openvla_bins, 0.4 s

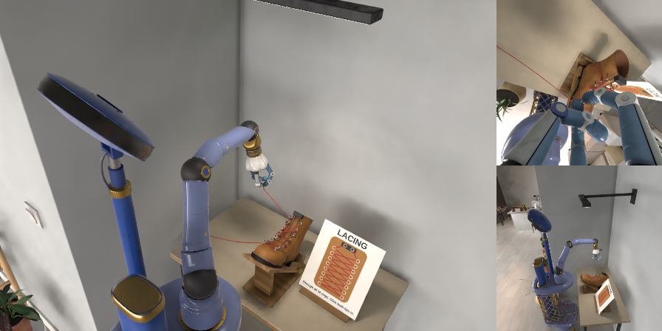R 54 84 1640, 20 86 47, 77 15 -62, 13, tips 0 27 97, 11 8 136, -2 -2 129. Base. Camera 2174, 2 -82 -57

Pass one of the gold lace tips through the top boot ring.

93 77 106 158 110 155 15 128 128 128 128 128 128 128 128 128 128 128 128
